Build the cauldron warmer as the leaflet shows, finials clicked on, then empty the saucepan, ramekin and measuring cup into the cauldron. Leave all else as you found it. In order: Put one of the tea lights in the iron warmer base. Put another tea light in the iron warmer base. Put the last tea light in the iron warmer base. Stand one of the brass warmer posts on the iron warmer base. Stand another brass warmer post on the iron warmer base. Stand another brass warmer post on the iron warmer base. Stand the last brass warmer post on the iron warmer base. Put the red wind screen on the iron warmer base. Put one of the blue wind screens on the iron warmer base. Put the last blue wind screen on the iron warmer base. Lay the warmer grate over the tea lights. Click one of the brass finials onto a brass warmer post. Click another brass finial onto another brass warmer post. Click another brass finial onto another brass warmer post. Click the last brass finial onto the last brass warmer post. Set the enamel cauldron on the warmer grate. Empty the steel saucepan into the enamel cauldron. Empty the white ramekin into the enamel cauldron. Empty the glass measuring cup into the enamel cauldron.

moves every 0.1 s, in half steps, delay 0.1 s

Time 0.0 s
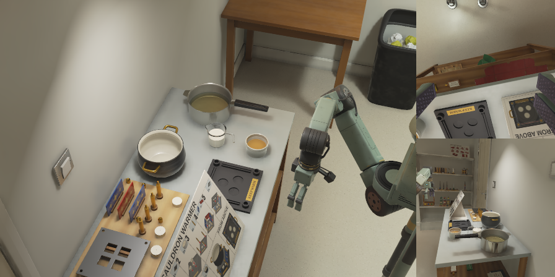C546 R573816497500600500449500414120e610786573

hold
R500494500
R500482500e500482500
R500470500e500468500
R500470500e500466500
R500482500e500480500
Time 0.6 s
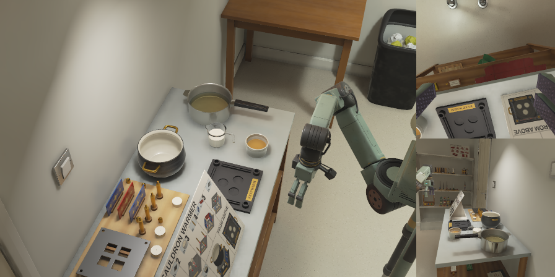C546 R573811497500600500449500414120e610782573

hold
hold
hold
B501502500
B504506500
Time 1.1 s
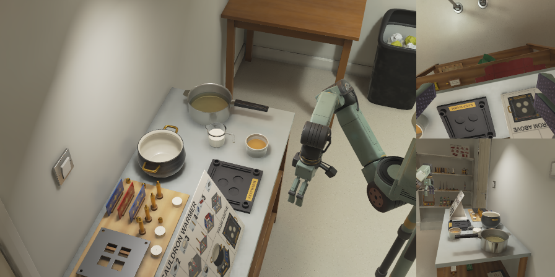C546 R573810497500600500449500414120e610780573

B508512500
B513518500
B516523500
B520528501
B523533501
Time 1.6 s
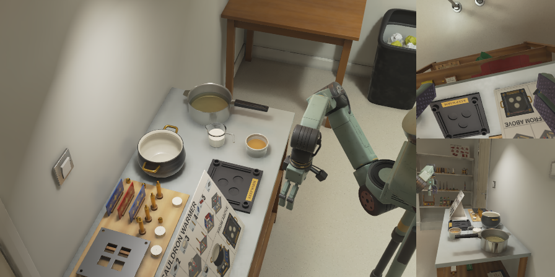C546 R564810492500600500449500414120e602780569

B526537500
B527539500
B528541501
B530543501
B531543500
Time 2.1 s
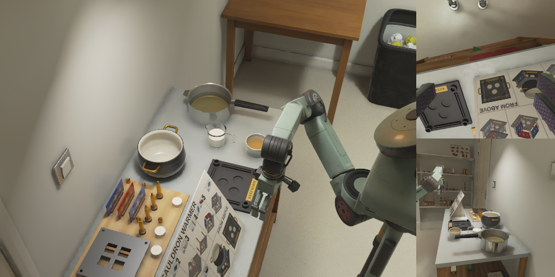C546 R541810482500600500449500414120e580780560

B530542500
B529541500
B527539501
B525536501
B522533501
